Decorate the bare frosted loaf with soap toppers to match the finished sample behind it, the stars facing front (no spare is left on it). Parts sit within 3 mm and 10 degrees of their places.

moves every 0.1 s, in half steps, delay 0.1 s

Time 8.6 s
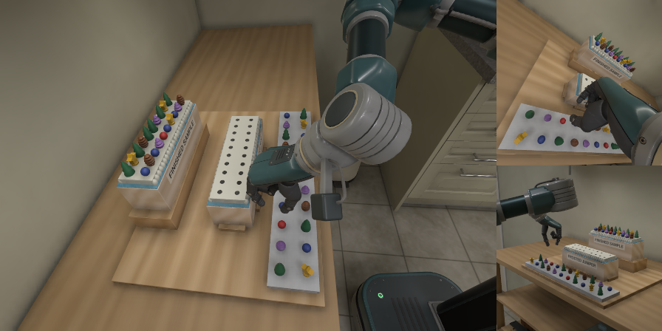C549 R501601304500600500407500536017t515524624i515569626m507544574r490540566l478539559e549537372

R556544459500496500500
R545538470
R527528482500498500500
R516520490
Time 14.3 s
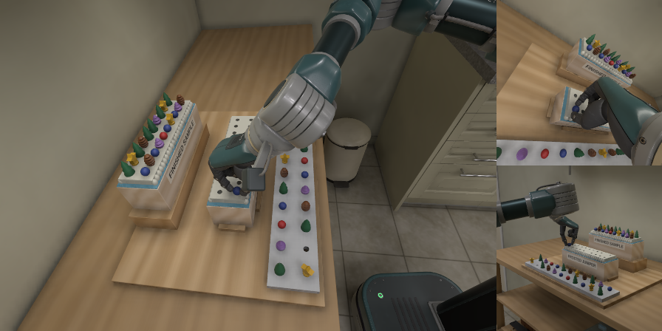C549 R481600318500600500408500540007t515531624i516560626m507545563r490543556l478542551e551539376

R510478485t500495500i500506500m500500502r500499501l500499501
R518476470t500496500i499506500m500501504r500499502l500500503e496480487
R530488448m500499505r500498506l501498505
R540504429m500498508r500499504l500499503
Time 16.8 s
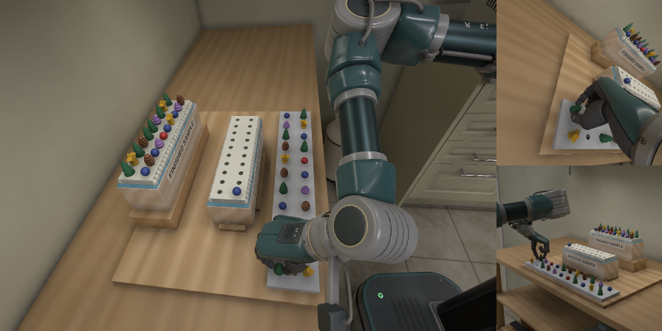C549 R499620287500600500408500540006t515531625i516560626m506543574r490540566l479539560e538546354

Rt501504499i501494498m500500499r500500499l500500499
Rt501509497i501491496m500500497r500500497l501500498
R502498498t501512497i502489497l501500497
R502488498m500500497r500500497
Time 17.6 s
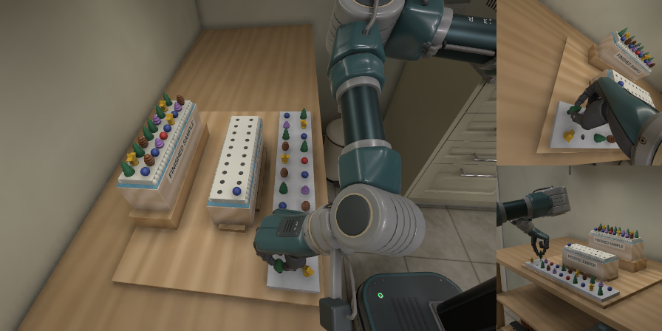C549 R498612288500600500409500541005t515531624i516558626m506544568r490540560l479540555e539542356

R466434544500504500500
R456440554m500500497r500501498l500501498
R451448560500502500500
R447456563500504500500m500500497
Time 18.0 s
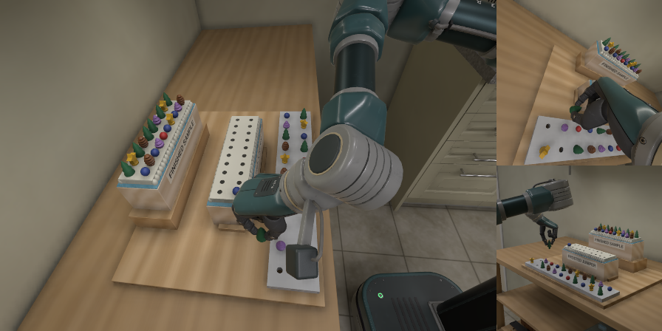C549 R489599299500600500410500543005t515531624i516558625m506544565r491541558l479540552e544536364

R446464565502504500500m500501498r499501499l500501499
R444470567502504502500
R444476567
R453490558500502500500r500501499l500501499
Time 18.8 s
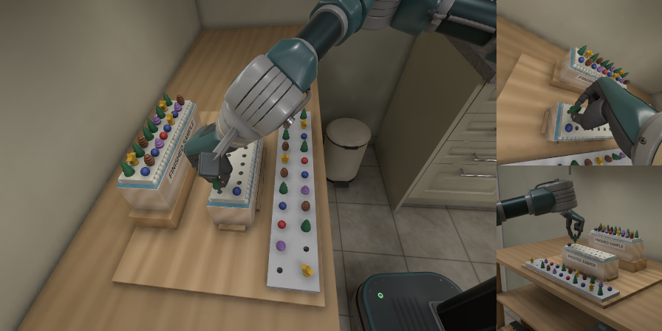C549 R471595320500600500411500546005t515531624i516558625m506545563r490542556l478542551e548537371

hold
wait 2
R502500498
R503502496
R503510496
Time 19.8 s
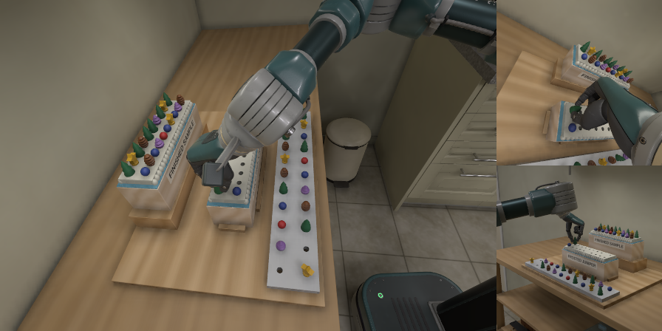C549 R471599319500600500411500546005t515531624i516558625m506545563r490542556l478542551e548539371

R502500498
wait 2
Rt501506499i501495499
R505500497t500501500i500499500
Rt500499500i500501500
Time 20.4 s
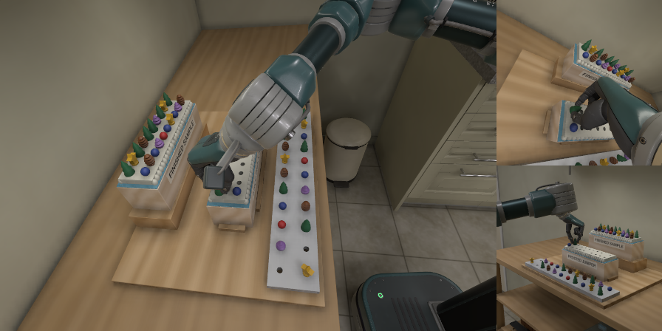C549 R471599319500600500411500546006t515531624i516559626m506545563r490542556l478542551e548539371

R504498499t500498500i500501500
R502492498t500497500i500502500
R502482498t500497500i500502500
R508464497t500496500i499506500m500498503r500500503l500499503e506478501
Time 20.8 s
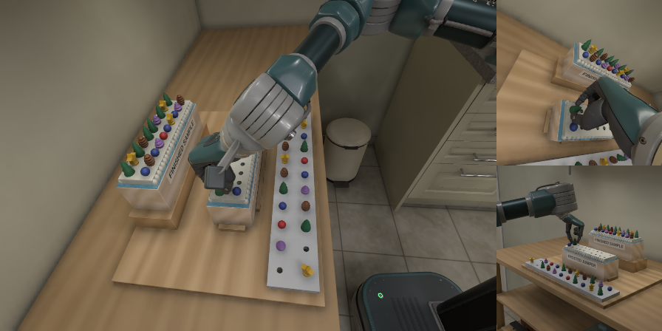C549 R472599319500600500411500546009t515529624i516561626m506545563r490542556l478542551e548539371

R519452497500498500500t500498500m500498505r500499503
R549456497500496500500m500499508r500498507l501498506
R577470499i500502500r500499505l500499503
R595494499500498500500m500500504r500500504l500500503
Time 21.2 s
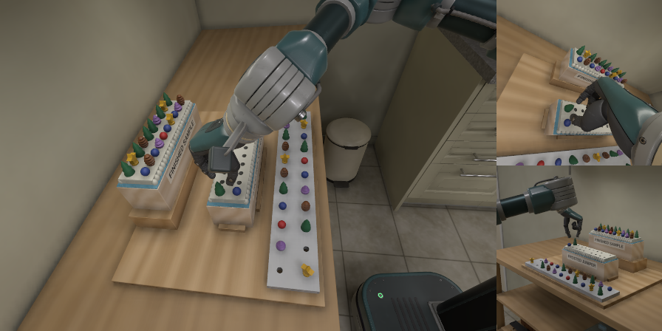C549 R478590319500600500411500545014t515526624i515567626m507543570r490540561l478540555e552534376

R599518498500496500500m500500502r500500502l500500502
R595538497m500500502r500500502
R591548497500496498500r500500502
R587556496m500501502l501500501
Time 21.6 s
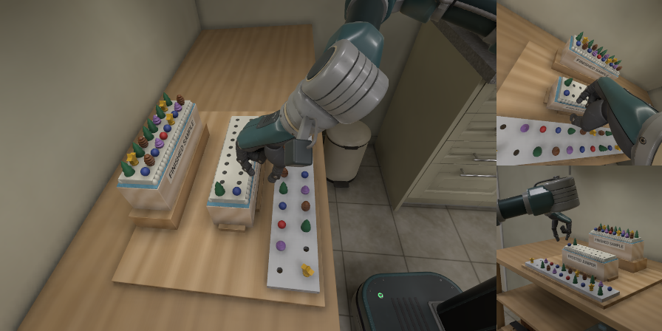C549 R498595319499600500410499543014t515526624i515567626m507543573r490540565l478540558e559536384

R581560497r500500501
R565560497500498500500e510522516
R547554497500496500500l500499501
R527542498
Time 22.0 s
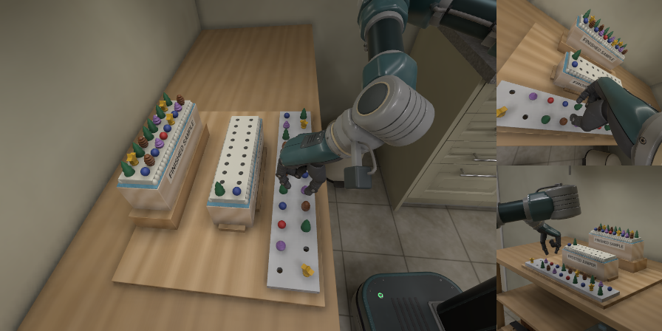C549 R513607319499600500409499541015t515526624i515567626m507544574r490540566l479540559e560541387

R512530498
R504514499
hold
hold
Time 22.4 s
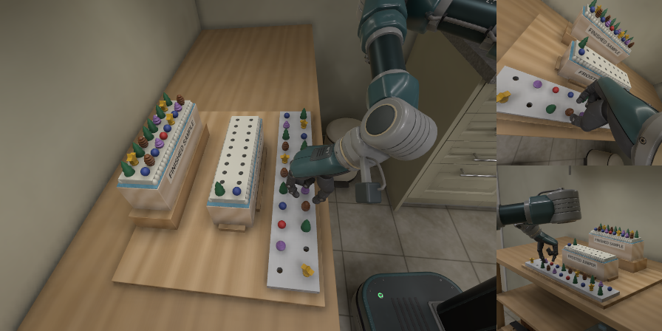C549 R516612319500600500409500541015t515526624i515567626m507544574r490540566l479539560e560543387

hold
R502512498
R502526498
R503534496
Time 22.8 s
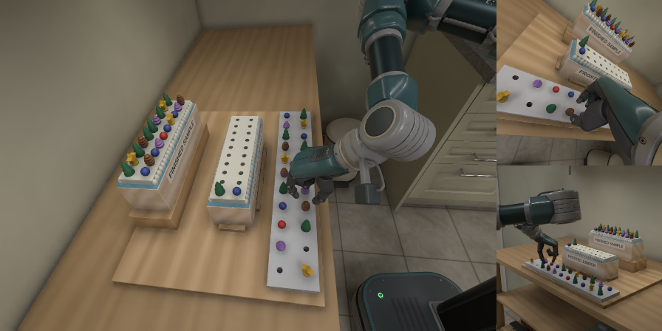C549 R516615319500600500409500541015t515526624i515567626m507544574r490540566l479539560e560545387

R501530496t500503500i500496500
R502520498t500505500i500493500
R502510500t500505500
Rt500504500i501493500
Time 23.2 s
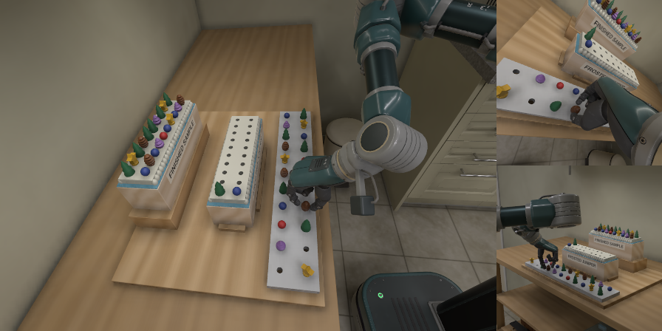C549 R516620319500600500409500541008t515530624i515562626m507544574r490540566l479539560e559547386

Rt500499500i501493500
Rt500503499i501495498
Rt500509497i501492496m500500497r500500498l500500498
Rt501515496i501490496r500500497l501500497
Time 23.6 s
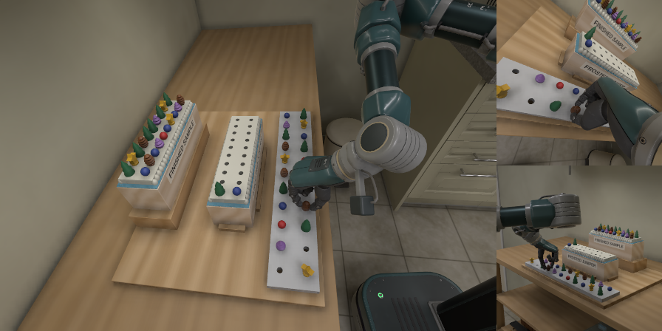C549 R516620319500600500409500541007t515529624i516559625m507544574r490540566l479539559e559547386

R503498496t501513497m500500497
R503488496m500500497r500500497l501501497
R502474498i502489496m500500497r500500497
R496452499m500500497l500500498
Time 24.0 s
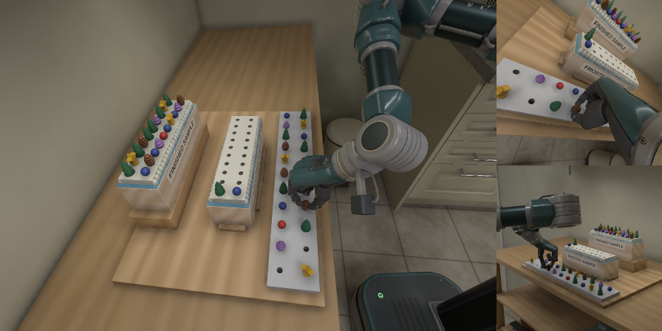C549 R516618319500600500409500541006t515531624i516559626m507544570r490540562l479540555e559546386

R486436500500502500500m500500497r500500497l500500498
R465428503500504500500
R442428508t502511497m500500497r500501497l500501498e503464492
R426434510502504500500
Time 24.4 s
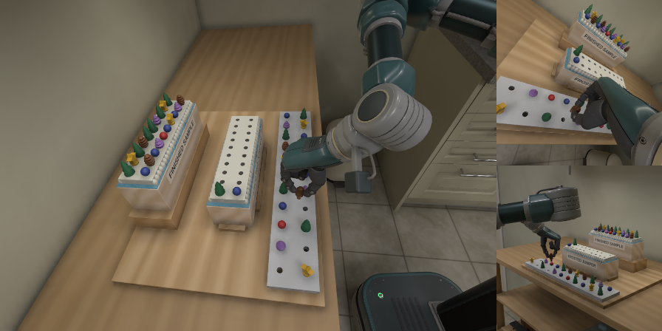C549 R508603320500600500409500542006t515531624i516559625m507544566r490540559l479540553e561539386

R418442511m500500497l500501498
R413454512500504500500r499501499
R411464514500504500500
R424482511500504500500
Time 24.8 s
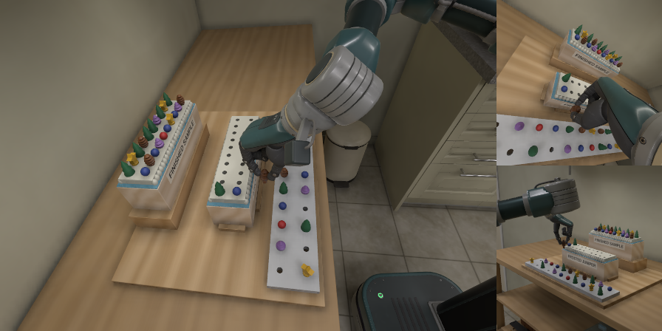C549 R490594323500600500411500545006t515531624i516559625m507544564r490542557l478541551e557536382

R440498508i501490497m500501499r500501499l500501500
R467510501500502502500
R490514501
hold
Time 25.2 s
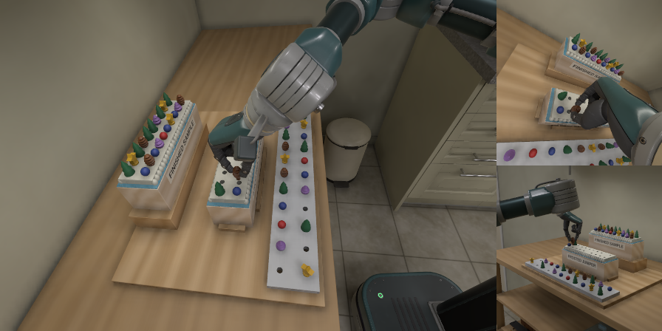C549 R481595325501600500411500546006t515531624i516559626m507545563r490542556l478542551e554537379

R502502498
R503500496
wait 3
R505500497
R505502497
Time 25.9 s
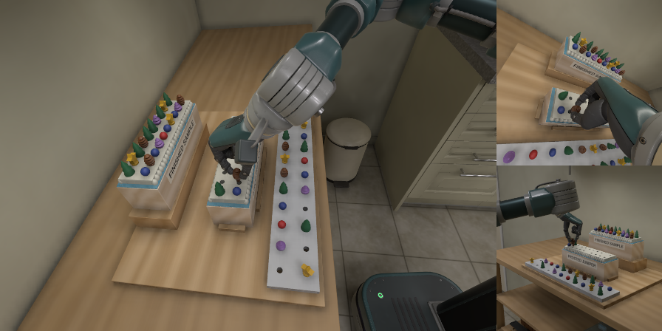C549 R481595325500600500411500546006t515531624i516559626m507545563r490542556l478542551e554537379

R503508496
R503514496
R503518496
R502516498
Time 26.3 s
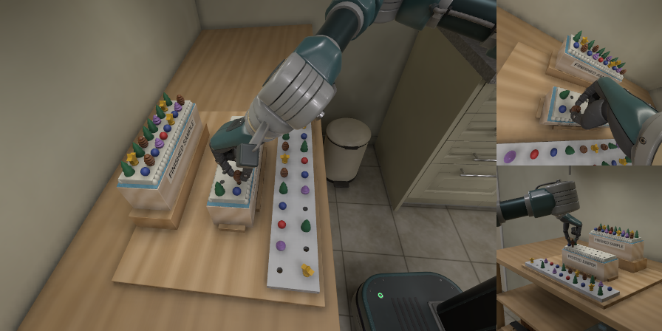C549 R481598324500600500411500546006t515531624i516559626m507545563r490542556l478542551e554538379

hold
hold
hold
Rt501506498i501495498
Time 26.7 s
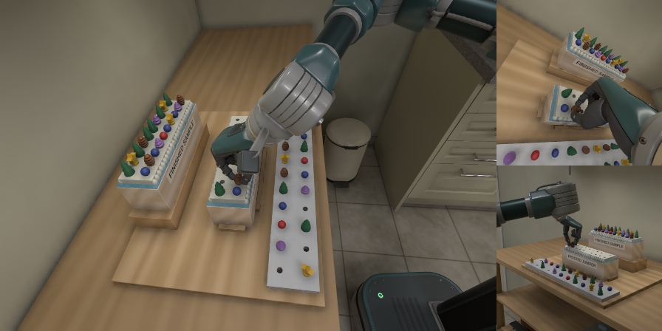C549 R481599324500600500411500546006t515531624i516559626m507545563r490542556l478542551e554539379

R505500497t500499500i500499500
Ri500501500
R502498498t500498500i500502500
R502492498t500498500i500502500
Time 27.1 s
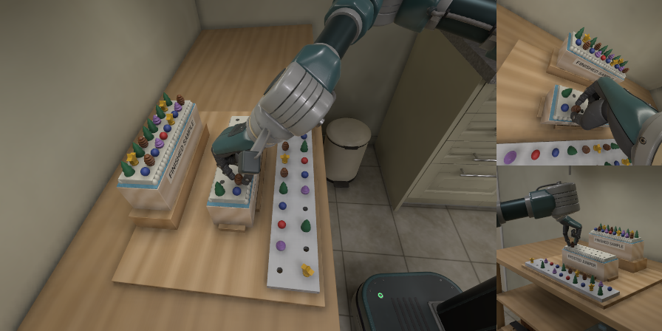C549 R481599324500600500411500546008t515530624i515561626m507545563r490542556l478542551e554539379

R505482497t500497500i499502500
R511464495t500496500i499506500m500498503r500499502l501498502
R521454495500496500500t500498500m500499503r500498506l500499503
R552476491m499499507l501498505e520486517
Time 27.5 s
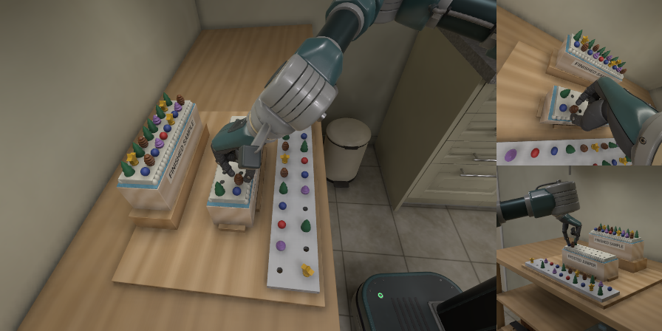C549 R483594324500600500411500546014t515526624i515565626m507544564r490542558l478541552e555536380

R579508487500496500500l500500504e525496526
R585546486500496500500r500500502l500500502e519512523
R572568488500496500500m500500502r500500502l500500502
R550574489500496500500m500500502r500500502
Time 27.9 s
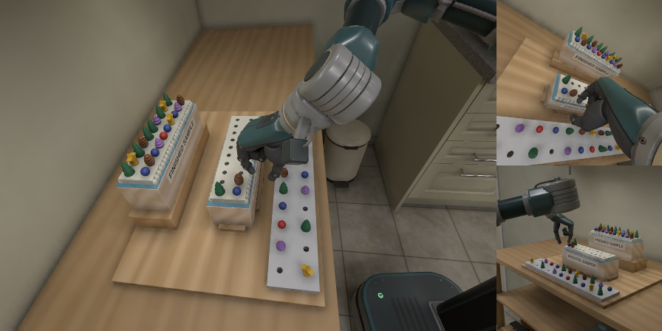C549 R498599322500600500410500543015t515526624i515568626m506543570r490540563l478540556e559538384

R531566492500496500500m500500502r500500502l500500502
R517550496500496500500m500500502r500500502
R508532497m500500502l500500501
R502514498m500500502
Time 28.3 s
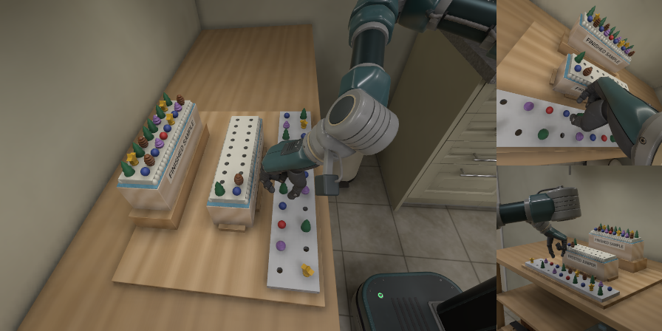C549 R503611321500600500409500541015t515526624i515568626m506543572r490540565l478540559e559543385

hold
Rl501499501
Rm500501501
R502502498
R503514496
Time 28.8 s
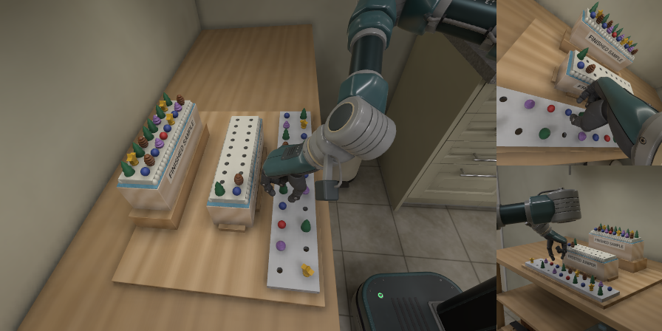C549 R503612321500600500409500541015t515526624i515568626m506544574r490540566l479539560e558543385

R503528496
R502536498
R502534498t500503500i500496500
R502524498t500505500i501493500
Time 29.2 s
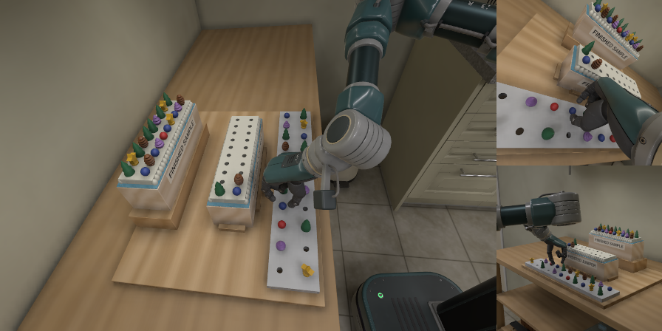C549 R504619321500600500409500541014t515526624i515567626m506544574r490540566l479539560e557547384

R500512498t500505500i501493500
R502504498t500504500i501493500
Rt500504500i501493500
Rt500502500i500497500
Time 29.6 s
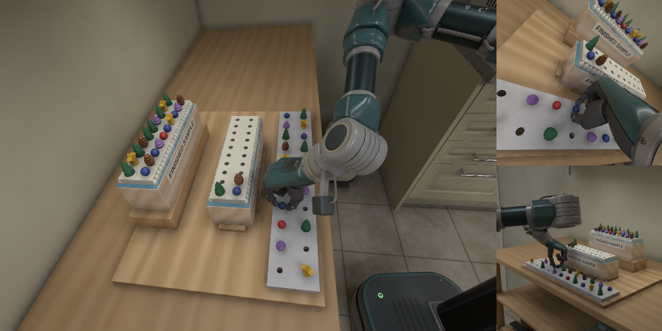C549 R503621321500600500409500541006t515531625i516560626m506544574r490540566l479539560e557548384

Rt500504499i500495498l500500499
Rt500509497i501491496m500500497r500500497l500500498
R502498498t501511497i502489496l501500497
R502486498t501512496i502489496m500500497r500500497
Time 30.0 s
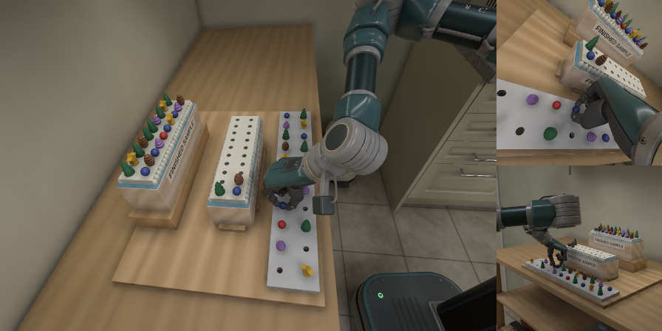C549 R504621321500600500409500541004t515532624i516558625m506544572r490540564l479539558e557548384

R500470498m500500497r500500497l501501497
R498448500m500500497r500500497
R494430503502502500500t501511497m500500497r500500497l500500498
R479414509502504500500m500500497r500500497l500500498e512458504
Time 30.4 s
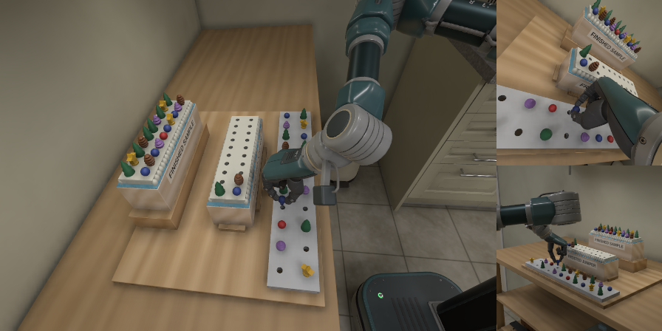C549 R503611321499600500409500541004t515532624i516558625m506544569r490540560l479540555e559543385

R459408518500506500500
R438416528m500500497r500501497l500501498
R425436534500504498500
R429468532500504500500m500500497l500501498
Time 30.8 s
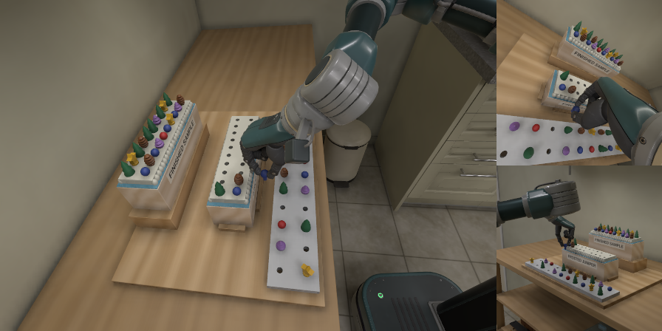C549 R490594327500600500410500544004t515532624i516558625m507544565r490541557l479540552e560536385

R444496524502504500500
R470514514502504502500t502512497m500501498r499501499l500501499
R489516505
R500510500r500502499
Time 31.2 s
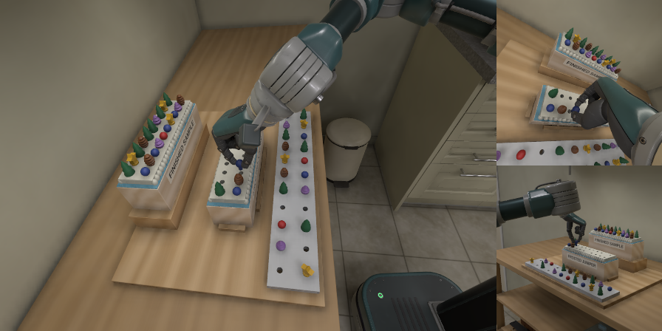C549 R482596331500600500411500546004t515532624i516558625m507545563r490542556l478542551e558538383

R502502498i502489496
R503500496
R503500496500500500500
hold
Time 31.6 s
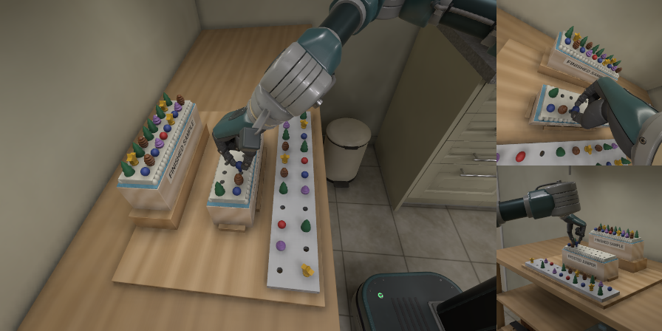C549 R482596331500600500411500546004t515532624i517558625m507545563r490543556l478542551e558538383

R503500496
R503504496
R503510496
R503516496
R502518498
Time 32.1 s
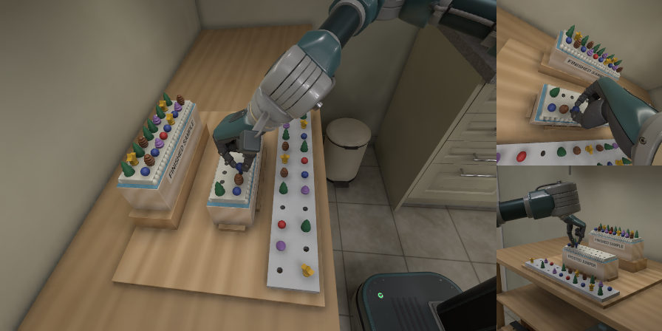C549 R482598331500600500411500546004t515532624i517558625m507545563r490543556l478542551e557539383

R502516498
R502508498
hold
hold
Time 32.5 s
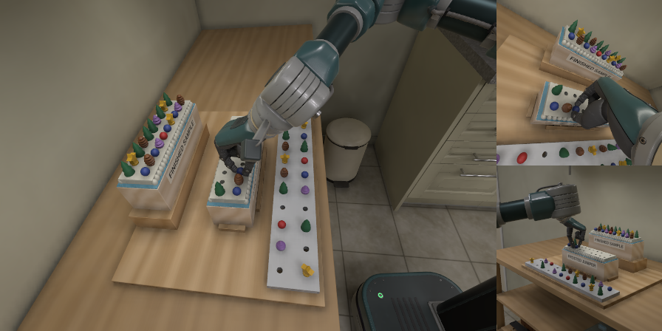C549 R482601331500600500411500546004t515532624i517558625m507545563r490543556l478542551e557540383

Rt501506498i500494498
R505500497t500499500i500499500
Ri500501500
R504498499t500499500i500501500
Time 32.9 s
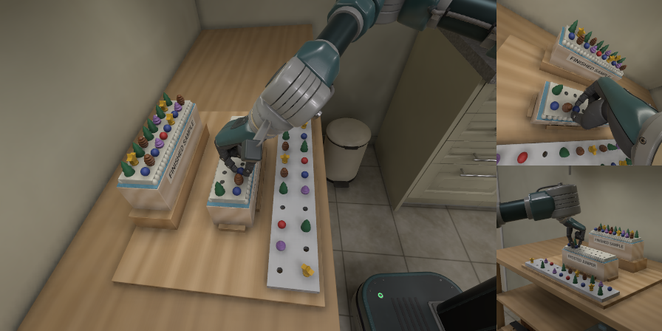C549 R482601330500600500411500546006t515531624i516560626m507545563r490543556l478542551e557540383

R502492498t500498500i500502500
R505484497t500497500i500502500
R511468491t500494500i500507500m500498503r500499504l500499503
R523458483500498500500t500497500i499506500m500499504
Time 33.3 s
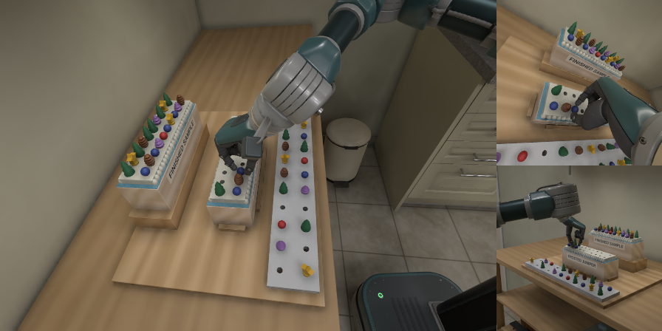C549 R483597330500600500411500546011t515528624i516563626m507545563r490543557l478541552e558538383

R549472465500496500500m500499507r500498507l501498506e506478499
R572496448500496500500m500500504
R581520441500496500500m500498504r499500503l500500503
R579534440500496500500m500499504r500500502l500500502
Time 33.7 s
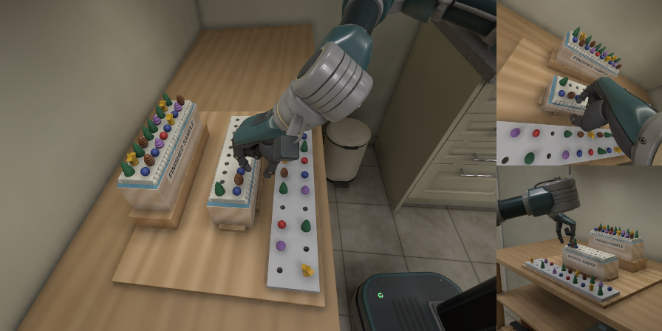C549 R498597319499600500410499544014t515526624i515567626m507543570r490541563l478540557e558535383

R579546444500496498500r500500502l500500502
R574552448500496498500
R561552456500496500500m500501502r500500502
R545548466r500499501
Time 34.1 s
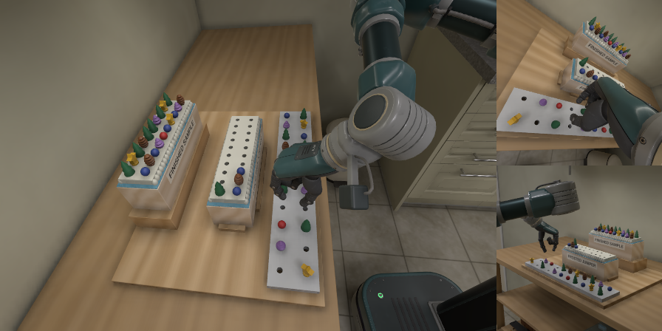C549 R511606310499600500409499541014t515526624i515567626m507543573r490541565l478540559e553539378

R527538480500498500500
R514528490
R507514495
hold
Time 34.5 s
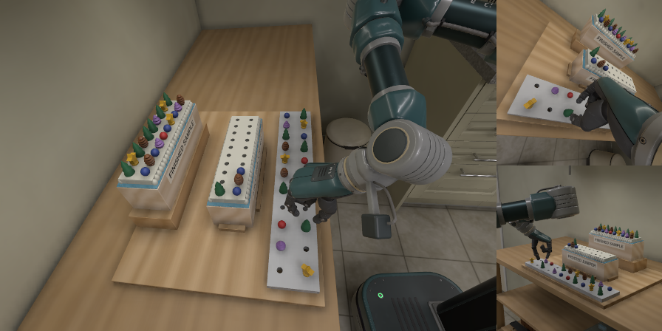C549 R514612308499600500409499541014t515526624i515567626m507543574r490540566l478540559e551542376

hold
hold
R500512498
R502526498
R502532498
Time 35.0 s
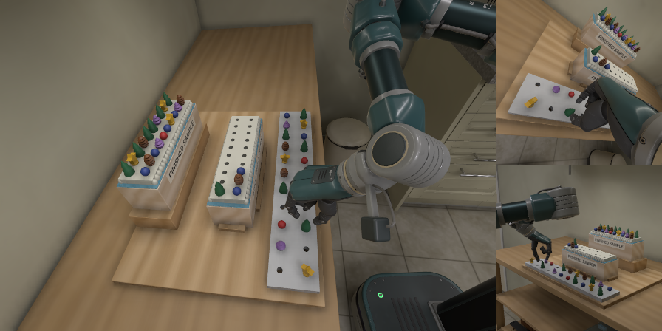C549 R514615308500600500409500541014t515526624i515567626m507543574r490540566l478540559e550544376

R502530498t500503500i500496500
R502520498t500505500i500494500
R502510498i500493500
R502504498t500504500i501493500
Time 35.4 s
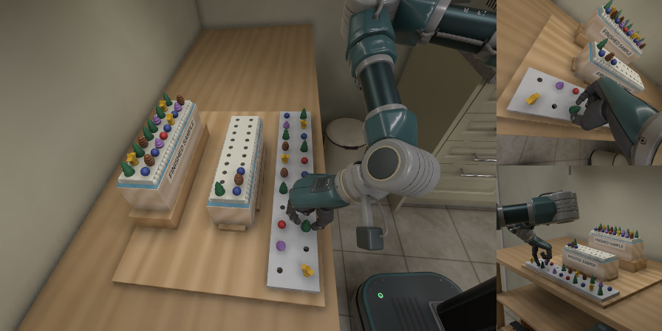C549 R514620308500600500409500541007t515530624i515562626m507543574r490540566l478540559e550546376

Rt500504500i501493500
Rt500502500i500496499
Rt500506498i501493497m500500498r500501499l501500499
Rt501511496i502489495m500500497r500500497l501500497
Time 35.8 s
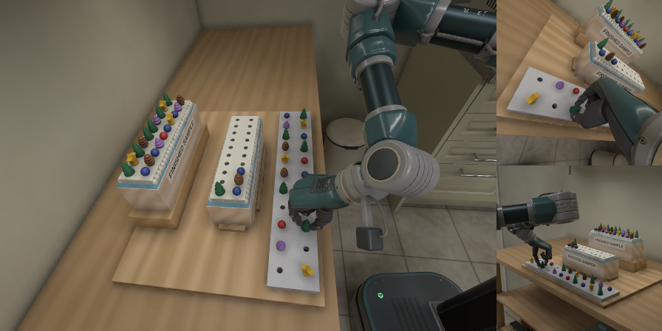C549 R514620308499600500409499541005t515531625i516559626m507543574r490540566l479540559e550546376

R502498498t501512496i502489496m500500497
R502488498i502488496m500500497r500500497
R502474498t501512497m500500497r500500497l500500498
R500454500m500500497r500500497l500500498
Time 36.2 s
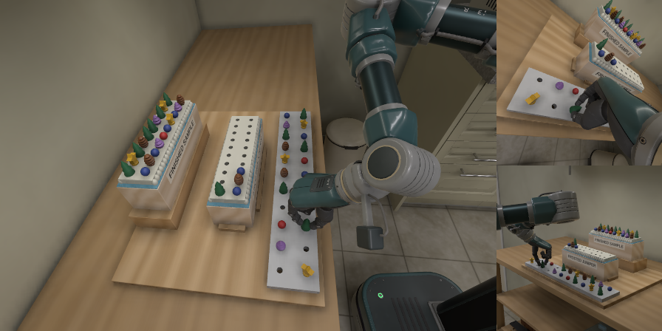C549 R514617308500600500409500541004t515532624i516558625m507544570r490540562l479540556e550545376

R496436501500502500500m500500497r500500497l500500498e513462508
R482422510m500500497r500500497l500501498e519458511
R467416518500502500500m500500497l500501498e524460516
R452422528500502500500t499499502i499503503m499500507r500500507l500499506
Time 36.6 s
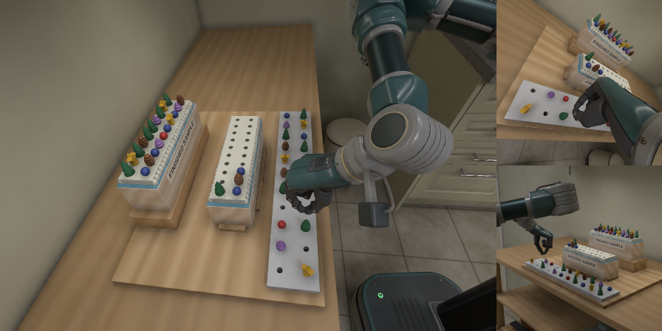C549 R510602310500600500409500542000t516539622i517551623m507544566r491540559l479540553e554537378

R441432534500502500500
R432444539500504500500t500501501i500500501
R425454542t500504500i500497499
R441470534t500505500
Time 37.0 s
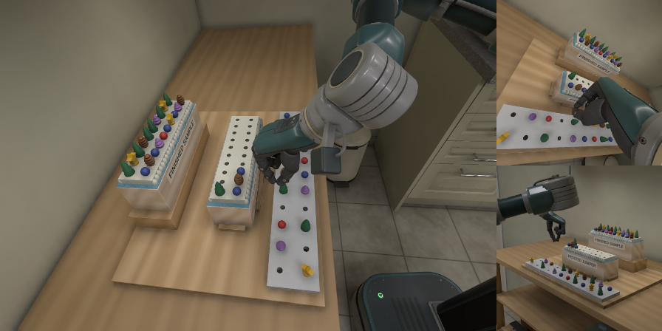C549 R496590318500600500410500544000t515539624i517552625m506544574r490540566l479539560e557533381

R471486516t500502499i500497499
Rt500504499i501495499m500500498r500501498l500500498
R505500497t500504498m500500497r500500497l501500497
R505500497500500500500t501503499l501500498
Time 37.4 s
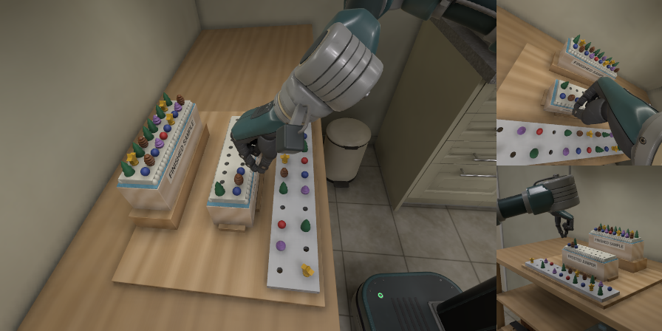C549 R492589321500600500410500544000t515540624i517552626m506544572r491540565l479539558e558533382

R511502493t500497500i499502500m501500500r500499500
R522508487t500490500i498512500m500500502r500500502l500500502
R536520477500498500500t500487500i498516500m500500503
R544534472
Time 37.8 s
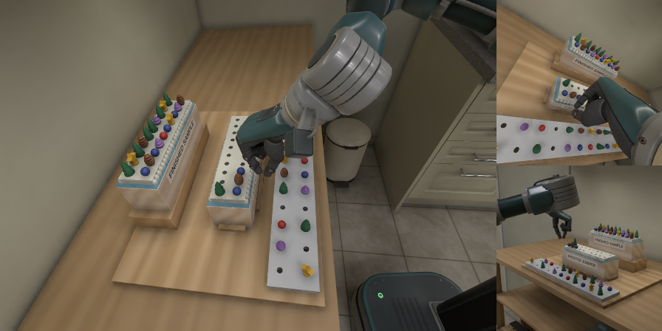C549 R496591318500600499410500543005t515532624i515560626m506544573r491540565l479539559e557534381

R553548467502498500500
R557556466502498500500
R557558466500498500500
R553556467500498500500
